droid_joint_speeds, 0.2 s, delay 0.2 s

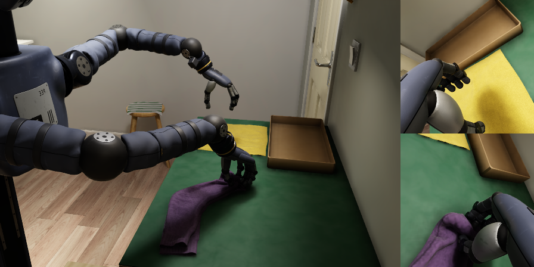R joints 80 -8 -90 55 75 -50 10, 588 197 814, -1 -2 -100, 56 83 -3, 14, tips 16 37 121, 21 63 123, 4 68 124, -12 67 122, -28 70 109. L joints 20 100 -20 110 80 -54 32, 479 486 943, 0 0 -100, -99 -16 0, 67, tips 15 -6 124, 21 -87 125, 4 -87 125, -13 -88 121, -28 -90 109. Torso joints 597. Base. Camera 738 -728 1360, -24 89 -39, 96 27 1

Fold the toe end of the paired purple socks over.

[0.00, 0.02, -0.01, 0.05, -0.02, 0.00, 0.03, 1.00, -0.003, 0.008, 0.000, 0.000, -0.010, 0.000, 0.000, -0.007, 0.003, 0.000, -0.007, 0.000, 0.005, -0.006, 0.000, 0.00, 0.00, 0.00, -0.01, 0.00, 0.00, 0.00, 0.31, 0.000, 0.000, 0.000, 0.000, 0.000, 0.000, 0.000, 0.000, 0.000, 0.000, 0.000, 0.000, 0.000, 0.000, 0.000, 0.000, 0.000, 0.000, 0.00]
